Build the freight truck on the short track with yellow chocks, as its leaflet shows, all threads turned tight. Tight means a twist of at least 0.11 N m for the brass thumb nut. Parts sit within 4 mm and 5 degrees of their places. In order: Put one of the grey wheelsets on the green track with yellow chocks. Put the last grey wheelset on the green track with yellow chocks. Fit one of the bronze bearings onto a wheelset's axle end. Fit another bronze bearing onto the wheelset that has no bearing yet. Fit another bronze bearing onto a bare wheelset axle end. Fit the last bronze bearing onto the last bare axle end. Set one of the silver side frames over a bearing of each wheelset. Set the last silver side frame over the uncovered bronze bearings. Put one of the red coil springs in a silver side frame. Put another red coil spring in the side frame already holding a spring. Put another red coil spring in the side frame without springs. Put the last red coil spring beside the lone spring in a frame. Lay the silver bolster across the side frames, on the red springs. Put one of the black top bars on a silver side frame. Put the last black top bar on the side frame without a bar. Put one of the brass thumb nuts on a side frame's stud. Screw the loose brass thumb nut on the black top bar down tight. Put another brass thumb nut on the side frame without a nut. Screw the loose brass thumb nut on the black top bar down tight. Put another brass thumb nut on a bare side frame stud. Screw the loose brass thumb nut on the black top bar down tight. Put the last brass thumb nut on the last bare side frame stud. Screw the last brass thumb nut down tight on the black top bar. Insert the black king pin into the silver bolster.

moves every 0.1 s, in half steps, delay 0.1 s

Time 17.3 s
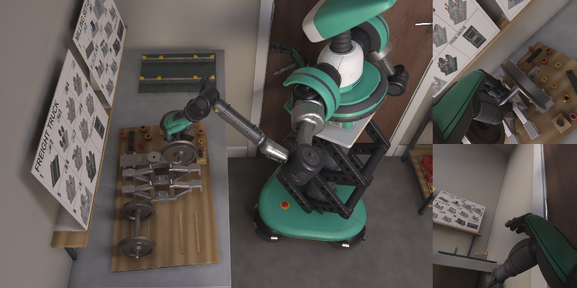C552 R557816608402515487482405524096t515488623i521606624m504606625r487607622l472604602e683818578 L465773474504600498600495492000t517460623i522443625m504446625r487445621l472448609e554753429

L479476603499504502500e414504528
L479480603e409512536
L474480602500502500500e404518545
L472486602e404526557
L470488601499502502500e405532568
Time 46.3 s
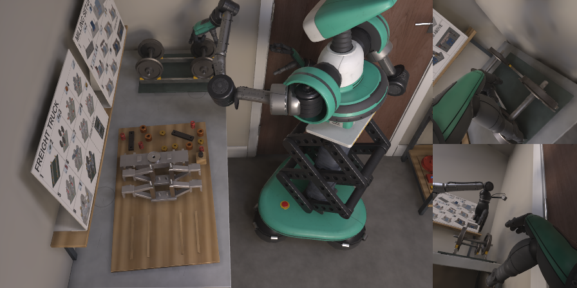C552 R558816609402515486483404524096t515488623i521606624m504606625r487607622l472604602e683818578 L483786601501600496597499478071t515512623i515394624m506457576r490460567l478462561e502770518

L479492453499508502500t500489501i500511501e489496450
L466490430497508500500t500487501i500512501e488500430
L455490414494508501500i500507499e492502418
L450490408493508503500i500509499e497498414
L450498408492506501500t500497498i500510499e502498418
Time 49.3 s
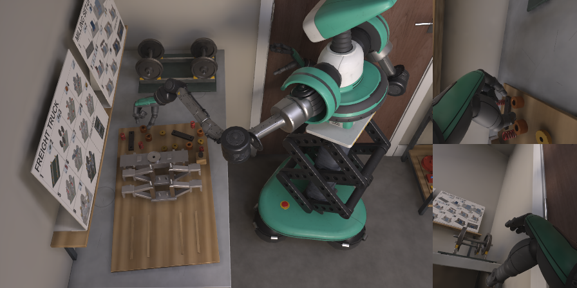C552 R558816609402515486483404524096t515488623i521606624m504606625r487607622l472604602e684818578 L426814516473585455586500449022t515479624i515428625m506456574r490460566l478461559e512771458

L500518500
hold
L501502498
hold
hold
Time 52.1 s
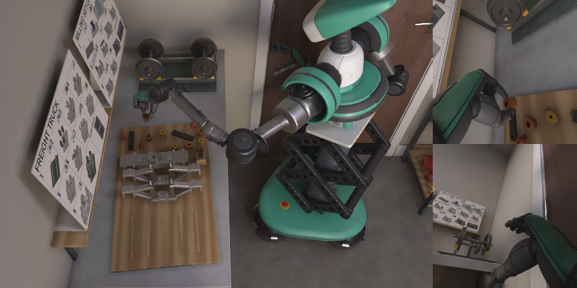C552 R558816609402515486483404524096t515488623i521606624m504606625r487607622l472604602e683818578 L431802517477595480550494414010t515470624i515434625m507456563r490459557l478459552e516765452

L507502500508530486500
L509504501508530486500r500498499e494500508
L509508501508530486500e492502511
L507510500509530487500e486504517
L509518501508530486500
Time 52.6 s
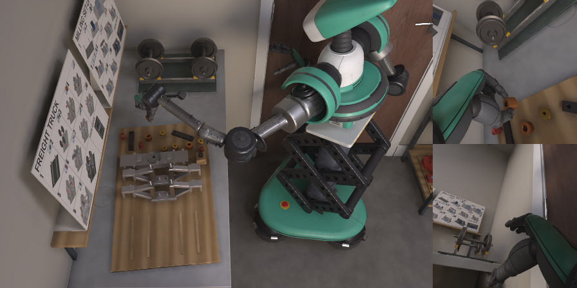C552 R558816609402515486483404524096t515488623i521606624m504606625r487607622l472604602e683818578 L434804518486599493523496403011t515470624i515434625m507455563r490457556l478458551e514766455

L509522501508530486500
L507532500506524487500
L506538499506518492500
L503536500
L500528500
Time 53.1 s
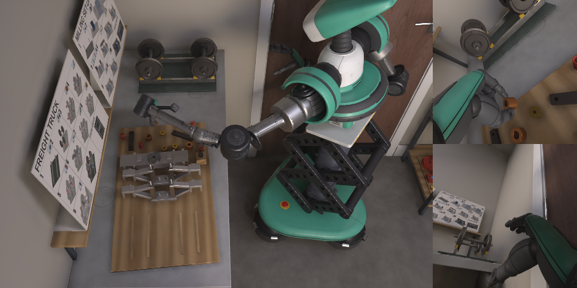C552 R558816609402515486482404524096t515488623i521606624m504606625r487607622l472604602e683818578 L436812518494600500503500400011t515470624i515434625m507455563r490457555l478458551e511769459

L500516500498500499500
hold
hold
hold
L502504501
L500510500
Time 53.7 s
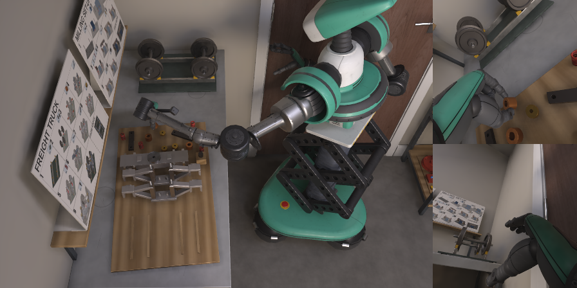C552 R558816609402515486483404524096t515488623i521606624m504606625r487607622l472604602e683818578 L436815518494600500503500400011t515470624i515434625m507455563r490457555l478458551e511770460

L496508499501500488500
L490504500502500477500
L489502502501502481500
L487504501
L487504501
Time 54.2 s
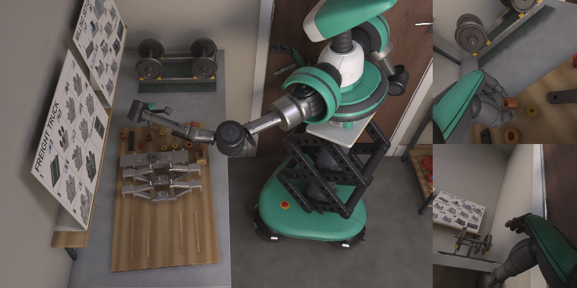C552 R558816609402515486482404524096t515488623i521606624m504606625r487607622l472604602e683818578 L434816519506600501502501400011t515470624i515434625m507455563r490457556l478458551e506772468

L488504499
L487506501500500503500
L486506500499500504500
L487506501498500506500
L490506500500500507500
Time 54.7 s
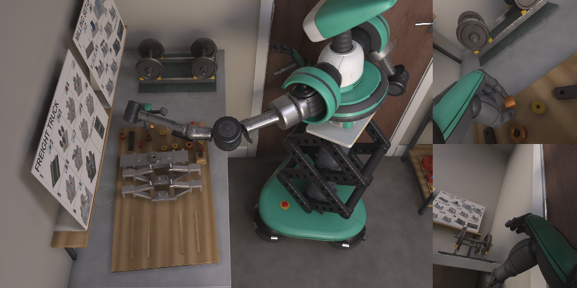C552 R558816609402515486483404524096t515488623i521606624m504606625r487607622l472604602e683818578 L431817518504600500502500400011t515470624i515434625m507455563r490457555l478458551e505772471

L496502499500500507500
L500500500500500507500
L500500500500500507500
L503496500501500506500
L505478503
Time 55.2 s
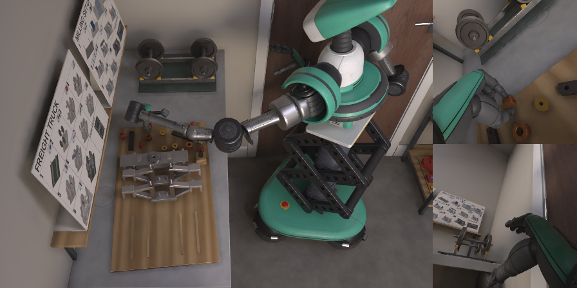C552 R558816609402515486483404524096t515488623i521606624m504606625r487607622l472604602e683818578 L429818518497600500502500400011t515470624i515434625m507455563r490457556l478458551e506772468

L507458510
L520442527
L534434541
L545432554e507478483
L550430560
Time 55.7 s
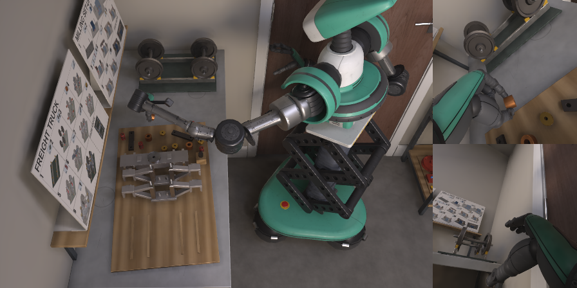C552 R558816609402515486483404524096t515488623i521606624m504606625r487607622l472604602e683818578 L435805525497600500502500400011t515470624i515434625m507455563r490457555l478458551e508768465

L553428564
L551430563
L546436557
L538446547
L527460534
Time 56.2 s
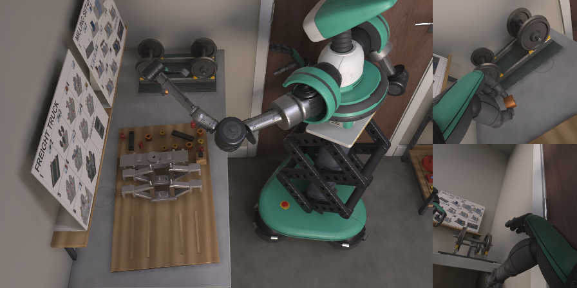C552 R558816609402514486483404524096t515488623i521606624m504606625r487607622l472604602e683818578 L447788540497600500502500400011t515470624i515434625m507455563r490457555l478458551e507765466

L518474523
L509488511
hold
hold
hold
B494504498
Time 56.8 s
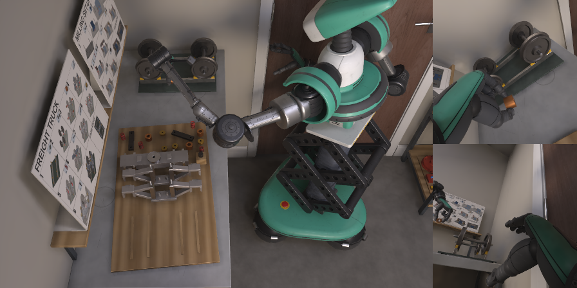C552 R558816609402515486483404524096t515488623i521606624m504606625r487607622l472604602e683818578 L452782546497600500502500400011t515470624i515434625m507455563r490457555l478458551e506764468

L500498500498500499500 B483510496
B472516493
L506494487 B465520492
B461522491
B462522491
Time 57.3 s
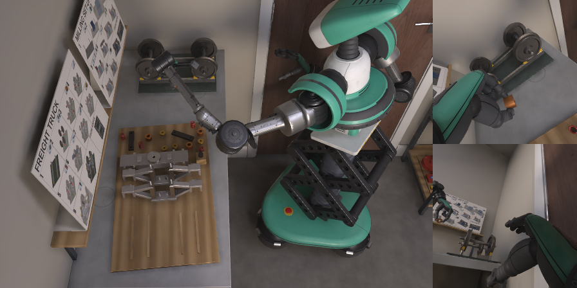C552 R564816598402514488483404524096t515488623i521606624m504606625r487607622l472604602e689818566 L457782537497600499500499400011t515470624i515434625m507455563r490457556l478458551e510764459

B468519492
B477513494
B488507497
hold
hold
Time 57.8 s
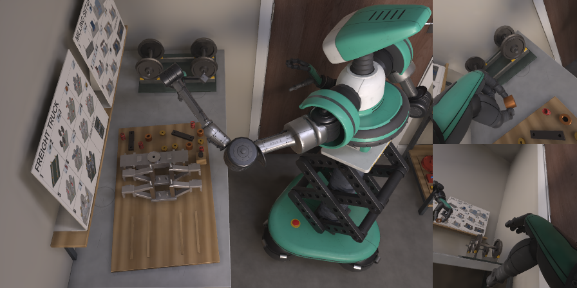C552 R573815583401514491484404524096t515488623i521606624m504606625r487607622l472604602e697818548 L464782525497600500498500400011t515470624i515434625m507455563r490457556l478458551e515764445

hold
hold
L494516508500500503500
L482542526499498504500
L470564542501496506500
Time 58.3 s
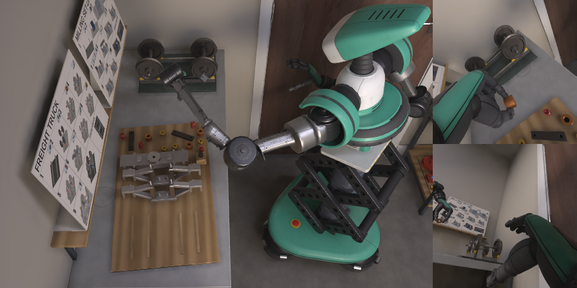C552 R573815583401514491484404524096t515488623i521606624m504606625r487607622l472604602e697818548 L463785527496600500498500400011t515470624i515434625m507455563r490457556l478458551e514766447

L465574549501496508500
L463580549500496510500
L464580548501496508500
L473576538500496507500
L484568523
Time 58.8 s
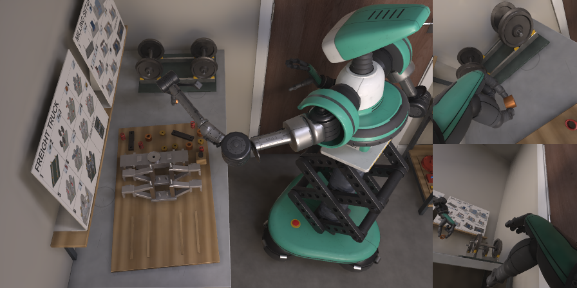C552 R572816584402515491484404525096t515488623i521606624m504606625r487607622l472604602e697818548 L453806540490600500501500400011t515470624i515434625m507455563r490457556l478458551e512773457

L493552510
L498534503
L500516500e502500494
L500504500502500501500
hold
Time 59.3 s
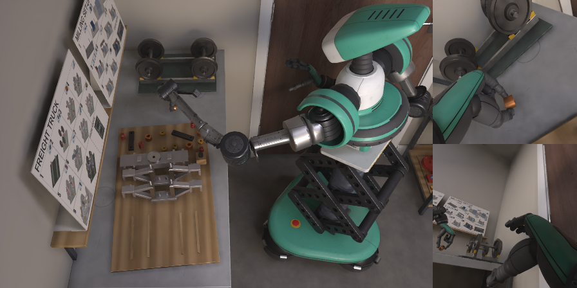C552 R572816584402515491484404525096t515488623i521606624m504606625r487607622l472604602e697818548 L452816542489599499502499400011t515470624i515434625m507455563r490457556l478458551e512775458

hold
L502508501
L500516503
L496514502499500502500
L494508501
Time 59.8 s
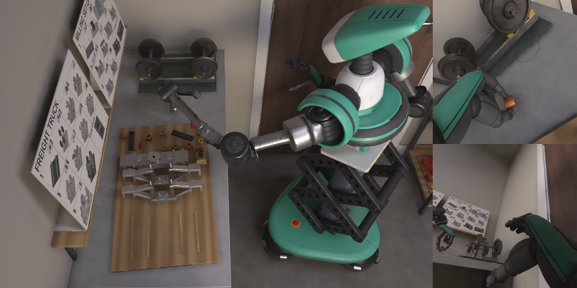C552 R572816584402515491484404525096t515488623i521606624m504606625r487607622l472604602e697818548 L452818542488599500502500400011t515470624i515434625m507455563r490457556l478458551e512776458

L493504500
L491504499
L491504499
L493504500
L493502500
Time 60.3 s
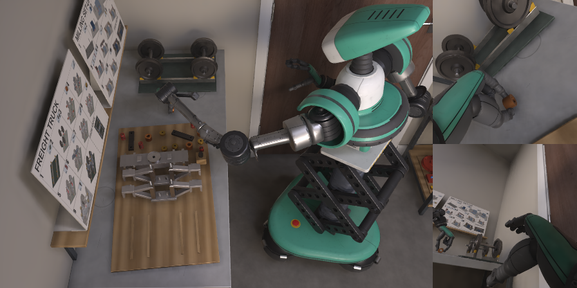C552 R572816584402515491484404525096t515488623i521606624m504606625r487607622l472604602e697818548 L449820542488599499502500400011t515470624i515434625m507455563r490457556l478458551e512776460

L493500500
hold
hold
L500500500
L500496500
L500482500
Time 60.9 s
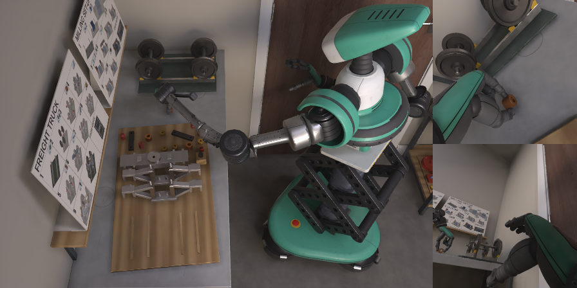C552 R572816584401515491484404525096t515488623i521606624m504606625r487607622l472604602e697818548 L448820542488599499502500400011t515470624i515434625m507455563r490457556l478458551e511776461

L500466500
L500464500
L501470498
L501482498t502492498
hold
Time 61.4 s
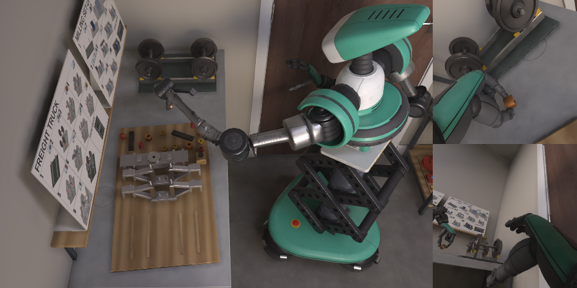C552 R572816584401515491484404525096t515488623i521606624m504606625r487607622l472604602e697818548 L448813542488599499502500400011t515470624i515434625m507455563r490457555l478458551e511774461

hold
hold
L500512500501500498500
L500526500
L499528502500500497500
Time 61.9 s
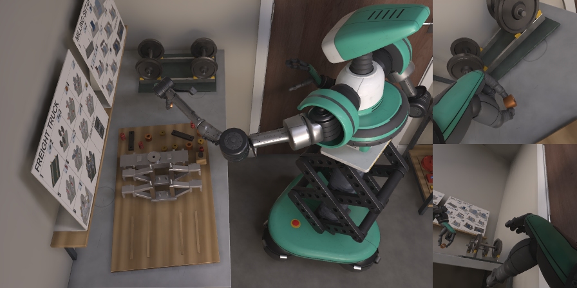C552 R572816584401515491484404525096t515488623i521606624m504606625r487607622l472604602e697818548 L448815542489599500502500400011t516470624i515434625m507455563r490457556l478458551e511775461

L497522500
L497516500
L496510499
Lt499493498
hold
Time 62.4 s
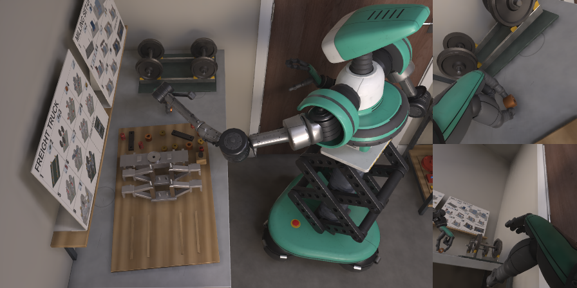C552 R572816584401515491484404525096t515488623i521606624m504606625r487607622l472604602e697818548 L447820542490599499502500400011t516470624i515434625m507455563r490457555l478458551e511777463

hold
L500500500t500496499i500504499
Lt501500500i500500501
Lt501501500i500499500
Lt501502500i500499500
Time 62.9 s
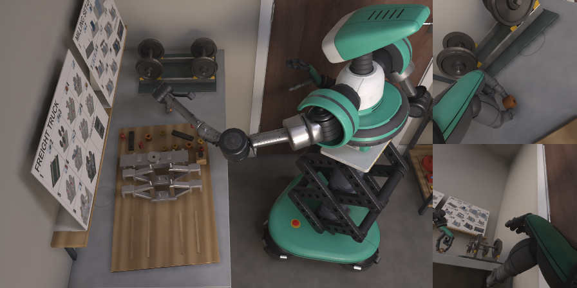C552 R572816584402515491484404525096t515488623i521606624m504606625r487607622l472604602e697818548 L447820542490599499502500400012t515471624i515433626m507455563r490457556l478458551e511777463

Lt500502500i500498499
Lt500502500
Li500499500
hold
Lt500501500m500501505r500501502l500500502
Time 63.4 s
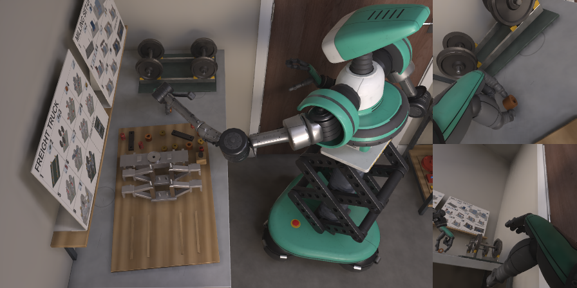C552 R572816584401515491484404525096t515488623i521606624m504606625r487607622l472604602e697818548 L447820542490599499502500400016t516474624i515431625m507455563r490457555l478458551e511777463

Lm500502507r500502506l501502505
Lt499501500m500502508r500502504l501503505
Lt499501500m500502504r500502506l501502505
Lm500500502r500501505l500500503
Lt500495500i500505500m500498504r500501505l500500503
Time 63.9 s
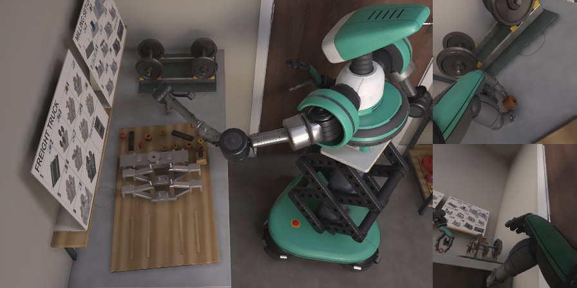C552 R572816584401515491484404525096t515488623i521606624m504606625r487607622l472604602e697818548 L447820542490599499502500400015t515475624i515431625m507458571r490460563l479461557e511777463

Lt500495500
Li500505500
Lt500499500i500502500
Lt500495499i501506499m499500499r500500499
Lt501491497i502510497m500500497r500500497l501500497
L500490500t501490497i502510497
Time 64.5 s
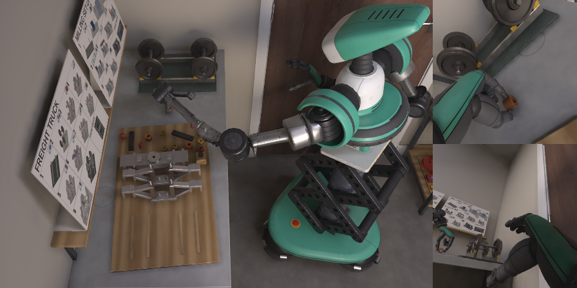C552 R572816584401515491484404525096t515488623i521606624m504606625r487607622l472604602e697818548 L447820542489599499502500400011t515472624i515435626m506456574r490460565l478461559e511777463

L500474500t501489497i502511497m500500497r500500497
L500462500i501510497m500500497r500500497l501499498
L500456500m500500497l501499498
L503460500m500500497r500500497l500500498
L502470501m500500497r500500497l500500498e498484499
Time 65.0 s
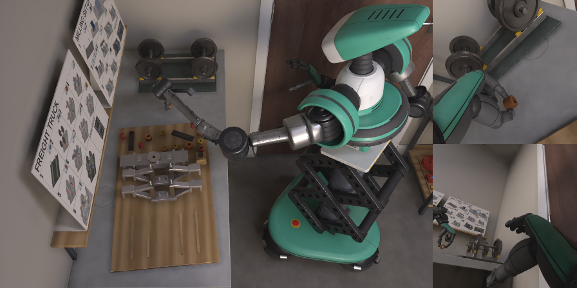C552 R572816584401515491484404525096t515488623i521606624m504606625r487607622l472604602e697818548 L447811542489599500502500400011t515472624i515436625m507456569r491460561l479460555e511774463

L500482500
Lm500500497r499499498l500499498
hold
Lm500500497r499499498
hold
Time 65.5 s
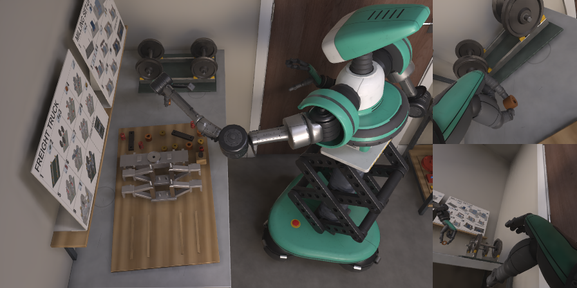C552 R572816584402515491484404525096t515488623i521606624m504606625r487607622l472604602e697818548 L447808542490599499502500400011t515472624i515436625m507456564r490459557l479459552e510772463

Lm500499498r500499499l500499499
L504498498 B501500500
L505498496 B503500500
L505500496r500498499 B504500501
L508502496 B505500501
L510500493 B507500501
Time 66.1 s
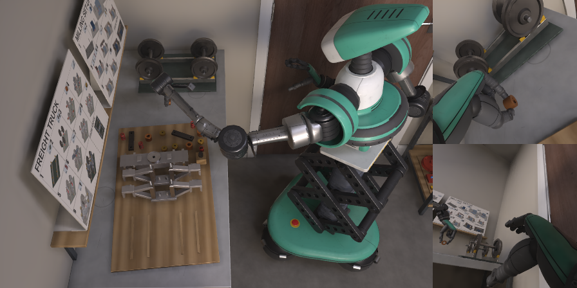C552 R572816584402515491484404525096t515488623i521606624m504606625r487607622l472604602e696818549 L447808542489599499502500400011t515472624i515436625m507455563r490458556l478458551e510772462

L513498492 B508499501
L515498493 B509499501
L517498490 B510500501
L518498488 B511500502
L518500486 B512500502
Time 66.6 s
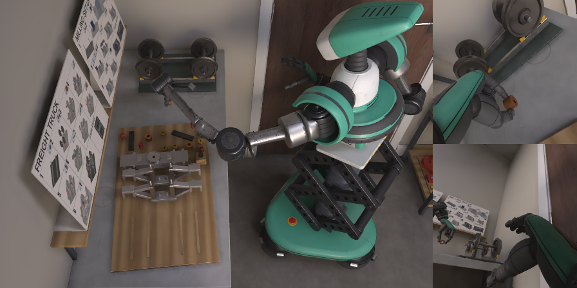C552 R567816588402514490484404525096t515488623i521606624m504606625r487607622l472604602e691818553 L447808542489599499503500400011t515472624i515436625m507455563r490457556l478458551e507773459

L521498488501502498500 B513500502
L523498489 B514499502
L524500487 B514499502
L525500486 B515500502
L526498484500502500500 B516500502
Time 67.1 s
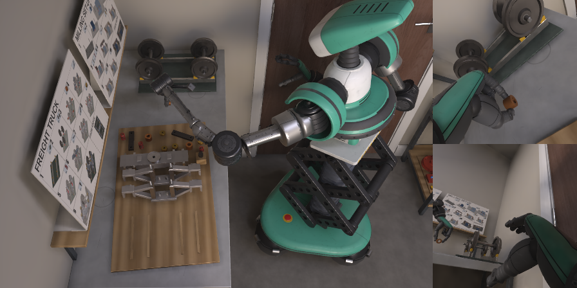C552 R561816592402515489483404524096t515488623i521606624m504606625r487607622l472604602e685818558 L448808542490599500503500400011t515472624i515436625m507455563r490457556l478458551e504772456

L524500483 B516499502
L525500486 B516499503
L528498485 B517499503
L527498482 B517499502
L526500484 B517500502
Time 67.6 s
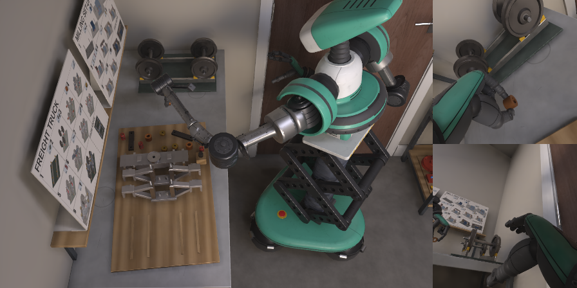C552 R553816597402514488483404524096t515488623i521606624m504606625r487607622l472604602e678818565 L448808542490599500503500400011t515472624i515436625m507455563r490457556l478458551e501771453

L526498484500502500500 B516500503
L525498481 B516499503
L527498482 B516499502
L526500487 B516500502
L524500487 B515500502
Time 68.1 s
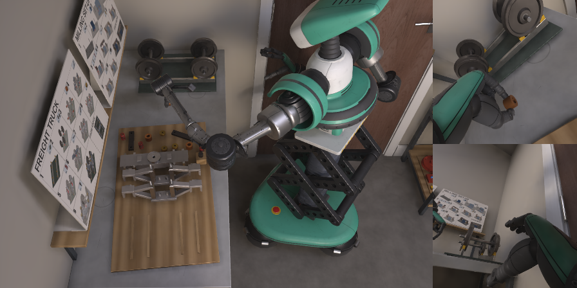C552 R546816602402514488483404524096t515488623i521606624m504606625r487607622l472604602e670818571 L448808542489599500503500400011t515472624i515436625m507455563r490457556l478458551e499769450

L522500486500502500500 B514499502
L522498486 B513499502
L523498489 B513500502
L520498489 B512500502
L515500489 B511500502
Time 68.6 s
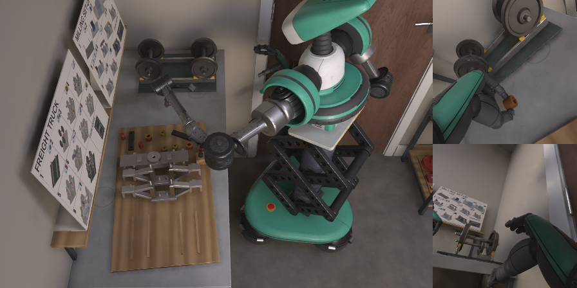C552 R539816606402514487483404524096t515488623i521606624m504606625r487607622l472604602e664818576 L448808542489599500503500400011t515472624i515436625m507455563r490457556l478458551e498766449

L515498489 B510500501
L516498492 B509500501
L515498493498502499500 B507499501
L510498493 B506499501
L508498496 B505500501
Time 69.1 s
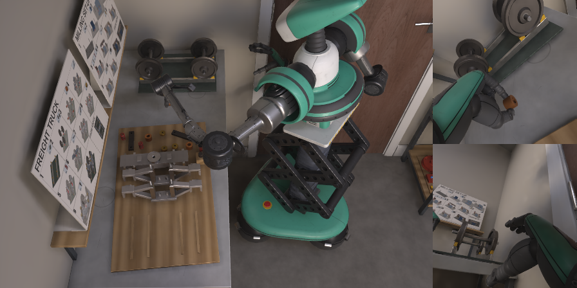C552 R535816609402515486482404524096t515488623i521606624m504606625r487607622l472604602e661818579 L447808542490599499503500400011t515472624i515436625m507455563r490457556l478458551e497764449

L505500496 B504500500
L502500497
L503498500
hold
hold
